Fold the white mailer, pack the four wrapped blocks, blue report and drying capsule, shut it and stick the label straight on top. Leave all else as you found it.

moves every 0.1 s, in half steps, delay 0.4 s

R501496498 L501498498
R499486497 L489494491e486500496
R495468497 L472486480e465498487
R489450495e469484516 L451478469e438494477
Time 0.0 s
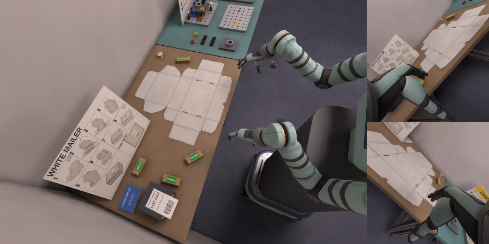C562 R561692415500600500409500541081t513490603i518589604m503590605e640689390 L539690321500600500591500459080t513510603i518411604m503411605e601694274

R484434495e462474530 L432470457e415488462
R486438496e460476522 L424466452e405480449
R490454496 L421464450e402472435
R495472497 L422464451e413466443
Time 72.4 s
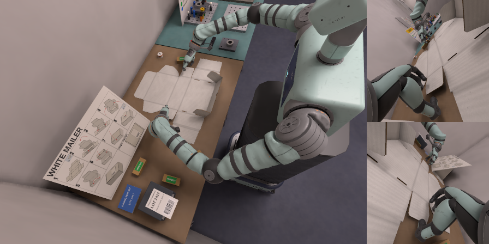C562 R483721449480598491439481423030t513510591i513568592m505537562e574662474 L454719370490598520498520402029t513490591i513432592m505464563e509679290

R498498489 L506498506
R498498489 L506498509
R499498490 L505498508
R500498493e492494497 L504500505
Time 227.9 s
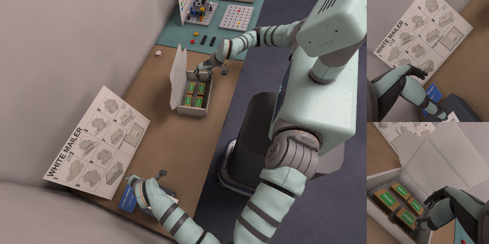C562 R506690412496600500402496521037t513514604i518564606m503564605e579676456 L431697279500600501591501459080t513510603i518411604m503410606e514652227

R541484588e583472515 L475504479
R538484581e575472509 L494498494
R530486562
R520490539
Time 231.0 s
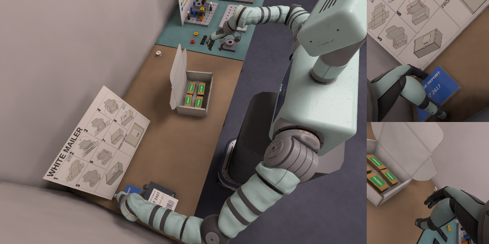C562 R521685447495600501402495521037t513514604i518564606m503564605e613663466 L414722270500600500595500469080t513509604i518412605m503410605e506666242

Lt500499500i500499500m500506500
Li500499500m500506500
Lt500501500m500506500
Lt500493501i500505501m500502501
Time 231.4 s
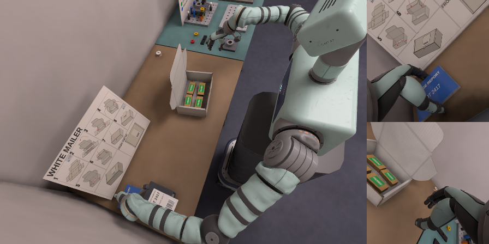C562 R521685447495600501402495521037t513514604i518564606m503564605e613663466 L414722270500600500595500469072t513501604i518418605m503415605e506666242

Lt500483501i500509502m500503501
Lt501475500i499514502m500505501
Lt501475498i499515501m500507500
Lt501477499
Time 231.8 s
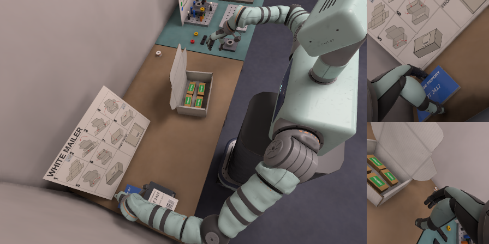C562 R521685447495600501402495521037t513514604i518564606m503564605e613663466 L414722270500600500595500469072t513502604i518417605m503418605e506666242

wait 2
L503474499
L503448499
L503422499
L503402502
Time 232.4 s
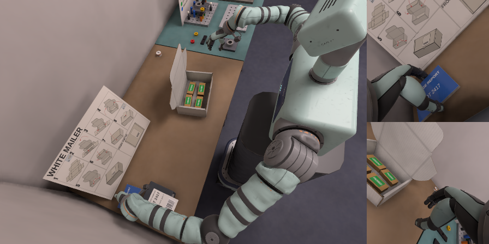C562 R521685447495600501402495521037t513514604i518564606m503564605e613663466 L414722270500600500595500469068t513499605i517418605m503417605e506666242

L513400513
L528412527
L550444548500498500500
L567478566e515496484
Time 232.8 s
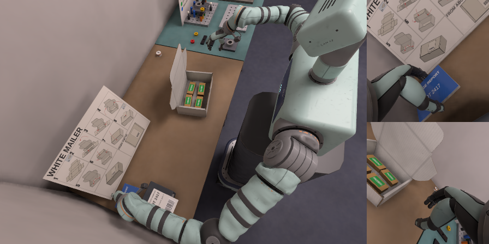C562 R521684447495600501402495521037t513514604i518564606m503564605e613663466 L414706271500600500595500469068t513499605i517418605m503417605e505659237

L574494573501498498500
L576496574
L576496574501498498500
L575498576t500477499
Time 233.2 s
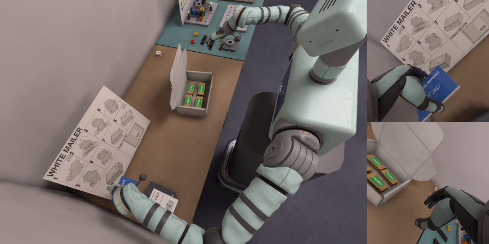C562 R521685447495600501402495521037t513514604i518564606m503564605e613663466 L422695279499600500595501470068t513499605i517418605m503417605e508654232

L575498576501498498500
L576498574
L576498574501498498500
L575498576
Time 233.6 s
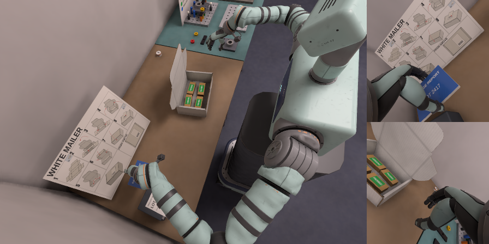C562 R521685447495600501402495521037t513514604i518564606m503564605e613663466 L438694295499600500596500471068t513499605i517418605m503417605e509655232

L575496576
L576496574500498500500
L573496575
L570496576501498498500
